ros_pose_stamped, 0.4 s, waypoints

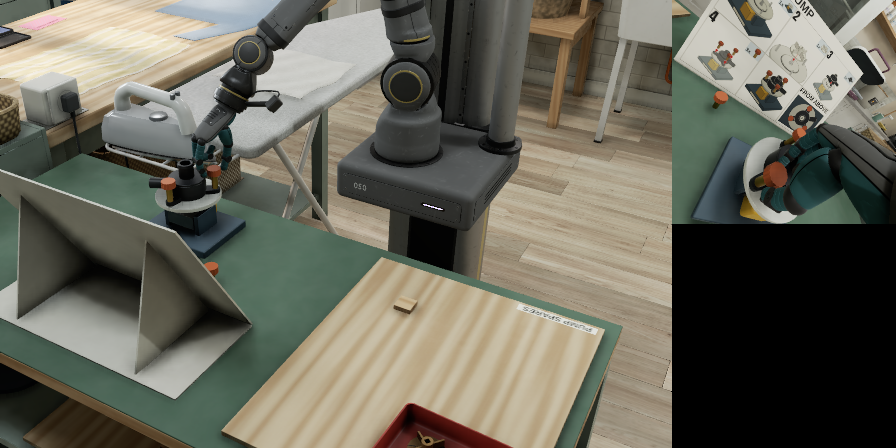R 386 -238 133, -1 0 -100, 93 -37 0, 17, tips 12 19 104, 12 61 106, 5 36 62. Base. Camera 1377 570 811, -74 -41 -53, -49 87 1
pose: {position: {x: 0.3857, y: -0.2384, z: 0.1334}, orientation: {x: -0.829, y: -0.559, z: 0.004, w: 0.000}}
gripper: {position: 0.0175}
thumb: {thumb_x: 0.0124, thumb_y: 0.0185, thumb_z: 0.1044}
index: {index_x: 0.0125, index_y: 0.0607, index_z: 0.1056}
middle: {middle_x: 0.0051, middle_y: 0.0365, middle_z: 0.0624}
base: {forward: 0.0000, left: 0.0000, turn_left: 0.000}

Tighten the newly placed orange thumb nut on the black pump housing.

pose: {position: {x: 0.3869, y: -0.2382, z: 0.1343}, orientation: {x: -0.523, y: -0.852, z: 0.003, w: 0.002}}
gripper: {position: 0.0173}
thumb: {thumb_x: 0.0124, thumb_y: 0.0187, thumb_z: 0.1044}
index: {index_x: 0.0124, index_y: 0.0607, index_z: 0.1054}
middle: {middle_x: 0.0047, middle_y: 0.0362, middle_z: 0.0617}
base: {forward: 0.0000, left: -0.0002, turn_left: 0.000}
